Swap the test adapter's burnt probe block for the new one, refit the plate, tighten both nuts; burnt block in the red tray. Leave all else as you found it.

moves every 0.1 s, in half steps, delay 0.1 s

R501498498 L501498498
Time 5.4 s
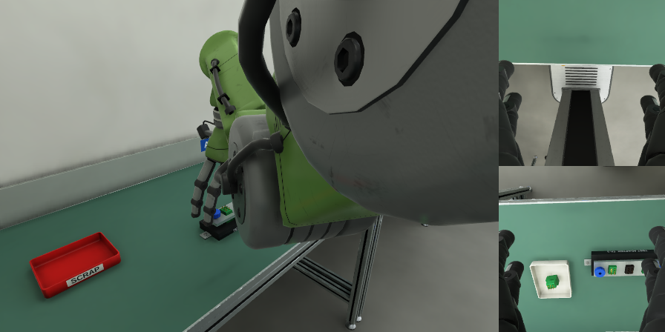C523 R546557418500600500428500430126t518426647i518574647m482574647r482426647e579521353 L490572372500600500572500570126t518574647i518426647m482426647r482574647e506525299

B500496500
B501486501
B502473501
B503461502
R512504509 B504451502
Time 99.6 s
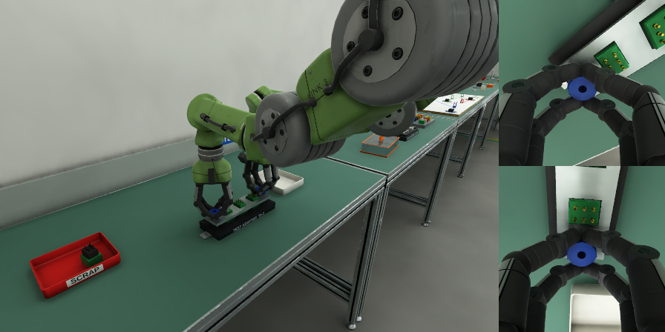C523 R507601440500600500428500569001t519492645i518508646m482507645r482494645e573534400 L476601409500600500600500503000t519506644i518492645m482494644r482508645e515527344

R503492499499510502500t499498500i500500499m500502500r500498500 L502490501500512500500t499505501i500499500m500497500r500501500
R503488499499478502500t499492501i500508501m500510501r500490501 L502486501500478500500t499511502i500492501m500489502r500509501
R503484499500450500500t499492501i500509500m500511501r500489501 L504484501500450500500t499511502i500491502m500488502r500509502
R503486499500418500500t499492501i500509500m500511501r500489501 L504484500502416501500t499510502i500491502m500489502r500509502
R505494498500392500500i500505500m500505501r500495501 L503494497500392500500t500504501i500496501r500505501
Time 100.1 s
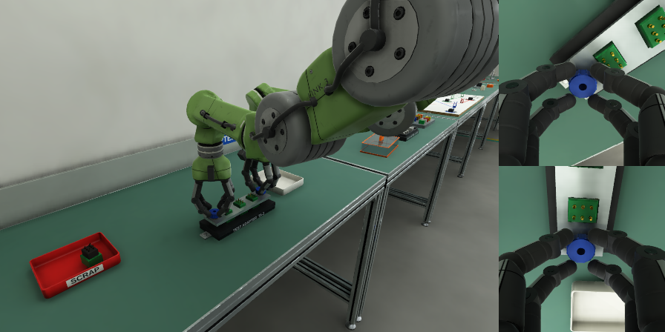C523 R507600440499600500424500565013t518485646i518514646m482514646r482486646e574534400 L476599410500600500600500507013t519515646i518486646m482486646r482515646e515527343

R503498499500380500500t500499500i500501500m500501500r500499500 L501498496500380500500t500501500m500499500r500501500
R500498500500376500500t500501500m500499500r500501500 L500498500500378500500t500498500
R500500500502376501500 L501500498500376500500
R501498498502378501500 L501500498500376500500t500499500
R501498496502378501500 L503498499500376500500r500499500
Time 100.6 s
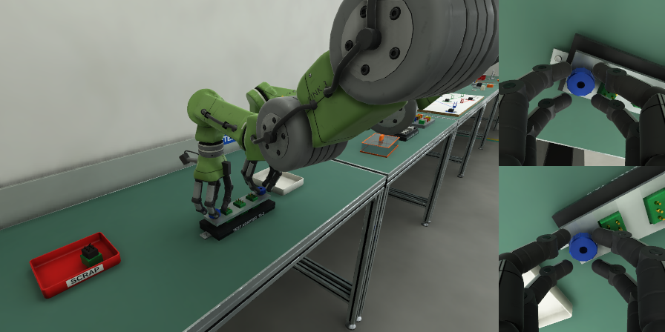C523 R507599441499600500405499469020t518482647i518518646m482518646r482482647e574533400 L476599410500600500546500589019t518518647i518482647m482482647r482518647e515529343

R503498497500376500500 L503498499500378500500
R503500497500376500500 L501498498500376500500
R500498500502376501500 L501500496500376500500
R500498500502376501500 L501498498502376501500
R501498498500376500500 L503498499502378501500
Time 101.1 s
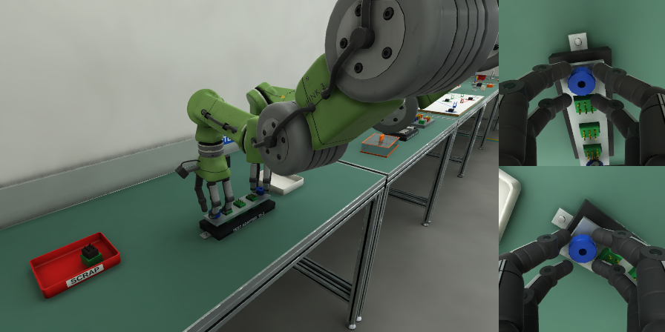C523 R507599440499600500494500400019t518482647i518518646m482518646r482482647e574532400 L476599409500600500433500575019t518518647i518482647m482482647r482518647e515530343

R503498499500378500500 L503498499500378500500
R503498499502376501500e497500501 L503498499501376498500
R503498499502376501500 L501498498500376500500
R501498498502376501500 L501498498500376500500
R501498498500378500500 L500498500500378500500
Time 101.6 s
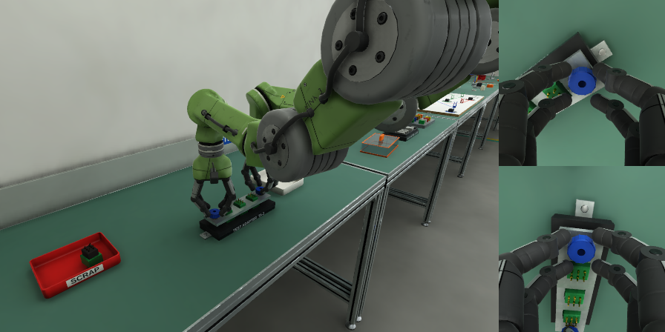C523 R508599440500600500586500449019t518482647i518518646m482518646r482482647e574532400 L476598409500600500403500476019t518518647i518482647m482482647r482517647e516532343

R503500499500378500500 L500498500502378501500
R503498499502376501500 L501500498500378500500
R503498499502376501500 L503498499500376500500
R501500498500376500500 L503502499501376498500
R501506498500382500500t500503500i500498500m500498500r500503500 L501504498502380501500t500497500i500503500m500503500r500497500
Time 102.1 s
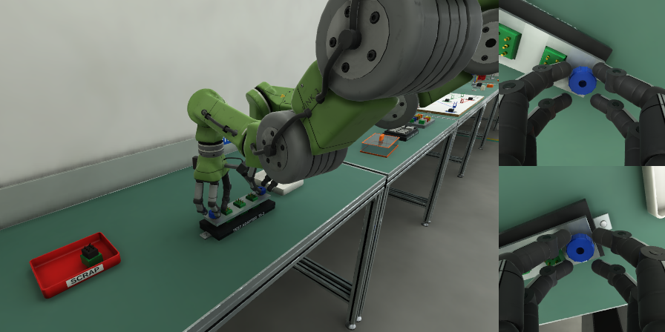C523 R508599440500600500585500552019t518482647i518518646m482518646r482482647e574530400 L476598410500600500477500403019t518518647i518482647m482482647r482517647e515533343

R501510498500402500500t500505500i500496500m500496500r500505500 L501510496500402500500t500495500i500506500m500505500r500495500
R501510498499428502500t500505500m500496500 L501510498500428500500t500495500r500495500
R500506500499460502500i500496500m500496500r500505500 L501508498500460500500t500495500i500505500m500505500r500495500
Rt500499500i500496500m500496500r500505500 Lt500496500i500504500m500505500r500496500
R503498499i500496500m500496500 L503498499t500495498i500507497m500506498r500493497
